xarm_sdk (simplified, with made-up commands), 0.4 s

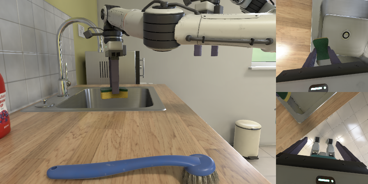R 366 68 1104, 0 0 -100, 0 -100 0, 128. L 586 337 975, 0 0 -100, 86 -50 0, 47. Camera 50 750 1085, 70 -70 -18, -71 -71 -1
right.set_servo_cartesian([366.5, 68.4, 1103.8, -179.9, 0.0, 0.0])
right.set_gripper_position(850)
left.set_servo_cartesian([585.7, 337.4, 975.0, -179.8, 0.0, 59.8])
left.set_gripper_position(315)

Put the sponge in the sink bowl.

right.set_servo_cartesian([366.5, 68.5, 1103.8, -179.9, 0.0, 0.0])
left.set_servo_cartesian([615.8, 283.6, 967.7, -179.8, -0.1, 59.8])
left.set_gripper_position(306)
